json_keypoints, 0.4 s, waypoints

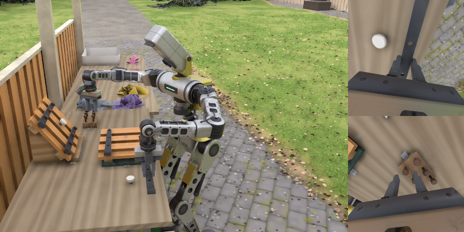R 416 -364 110, 0 0 -100, 52 -85 0, 36. L 494 358 59, 0 0 -100, -87 49 0, 27. Base. Camera 1168 1409 818, -56 -74 -37, -80 61 1
{"right": {"points": [416.5, -364.3, 229.6, 401.8, -340.3, 109.6, 430.9, -388.3, 109.6]}, "left": {"points": [494.2, 357.3, 179.0, 473.9, 369.2, 59.0, 515.1, 346.3, 59.0]}, "base": [0.0, 0.0, 0.000]}

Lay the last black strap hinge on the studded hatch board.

{"right": {"points": [415.9, -364.7, 229.7, 401.3, -340.6, 109.7, 430.5, -388.7, 109.7]}, "left": {"points": [426.1, 223.7, 225.2, 417.1, 229.1, 105.2, 435.3, 219.0, 105.2]}}
